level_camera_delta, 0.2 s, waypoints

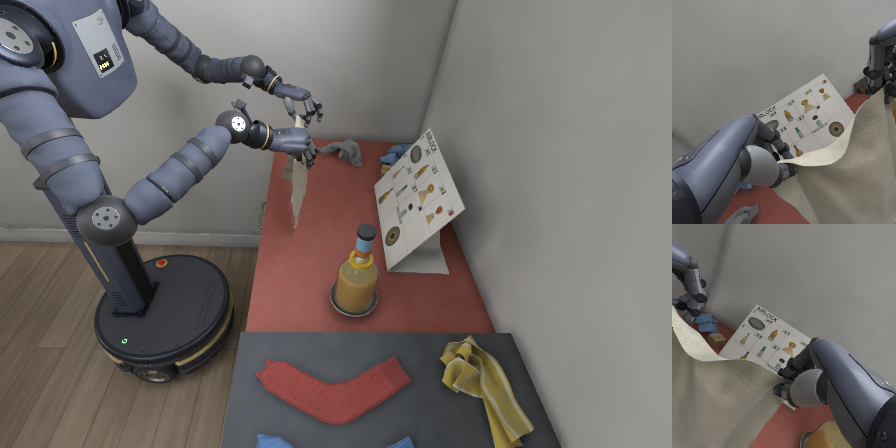R -39 517 794, 36 89 28, 88 -42 20, 0, tips 14 39 125, 21 51 126, 4 50 126, -12 47 122, -28 49 109. L -48 517 979, 39 89 -24, -90 42 12, 0, tips 18 -34 126, 20 -47 120, 5 -34 92, -12 -81 122, -27 -83 109. Base. Camera 1572, 6 69 72, 100 -8 0

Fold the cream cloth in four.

R504502500500500501500t503518493i499489496m500495497r500500500l500500500 L504502500500500501500t499495499i500503498m501501499r500500500l500500500 B500500500
